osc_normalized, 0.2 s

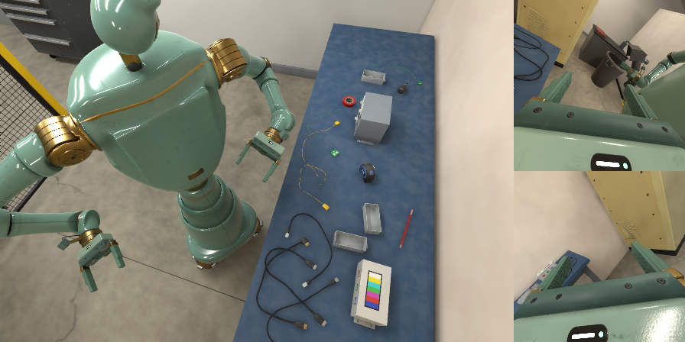R 258 -394 995, 100 -2 -7, -4 -93 -36, 110. L 266 158 1076, 36 -91 -18, -82 -41 41, 96. Base. Camera 668 -60 1832, -44 26 -86, 58 81 -6

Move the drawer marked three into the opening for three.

[0.000, 0.000, 0.000, 0.000, 0.000, 0.000, -1.00, -0.035, 0.291, 0.022, 0.080, 0.074, 0.199, -0.64, 0.000, 0.000, 0.000]
